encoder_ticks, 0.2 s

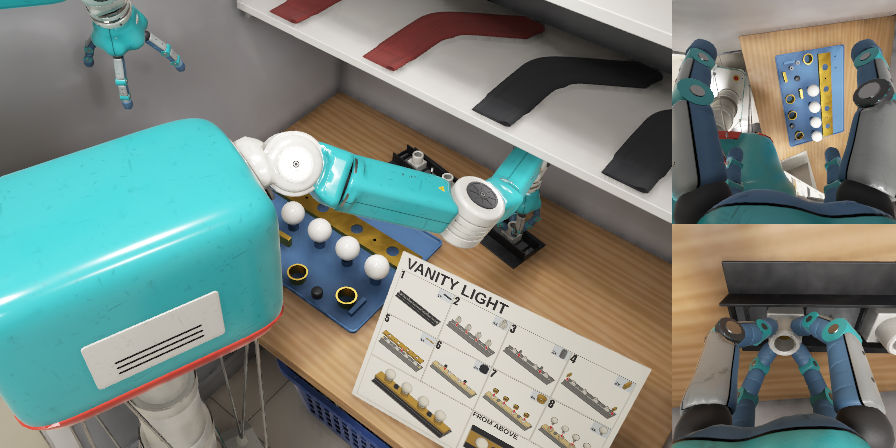R joints -43 56 44 61 70 -79 -25, -29 -801 53, -2 -1 -100, 81 -59 -1, 21, tips 0 -16 123, 17 0 123, 0 18 123, -17 0 123. L joints 155 22 -92 88 136 -67 -122, 272 -140 511, 32 -19 -93, 78 -50 37, 126, tips 0 73 123, 73 0 123, 0 -73 123, -73 0 123. Torso joints 557. Base. Camera -698 70 1157, 58 -36 -73, -51 -86 2
1563,2686,2543,2744,2844,1144,1763,21,0,-16,123,17,0,123,0,18,123,-17,0,123,3806,2298,1001,3045,3598,1288,663,126,0,73,123,73,0,123,0,-73,123,-73,0,123,557,0,0,2048

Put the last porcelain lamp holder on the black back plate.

1564,2680,2540,2747,2840,1152,1764,6,0,-4,117,0,0,114,0,0,114,0,0,114,3807,2299,1001,3046,3598,1288,664,126,0,73,123,73,0,123,0,-73,123,-73,0,123,557,0,0,2048
